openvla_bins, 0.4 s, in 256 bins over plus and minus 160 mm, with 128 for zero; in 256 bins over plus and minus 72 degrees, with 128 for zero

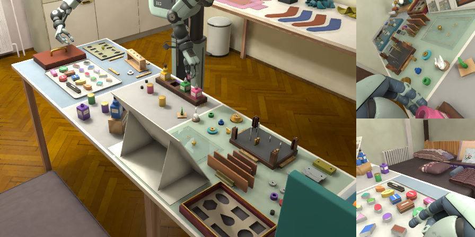R -601 -429 2124, 74 67 5, -42 52 -75, 14, tips 12 21 104, 13 58 106, 5 37 62, -9 34 55. L 56 -198 1745, 0 83 56, -56 -47 69, 16, tips 13 -24 104, 21 -53 105, 5 -53 105, -8 -36 47. Base. Camera 942, 0 -83 -56

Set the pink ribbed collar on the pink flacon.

128 128 128 128 128 128 43 128 128 128 128 128 128 128 128 128 128 128 128 150 136 131 128 118 121 5 129 128 128 128 129 127 128 128 128 128 128 128 128 128 128
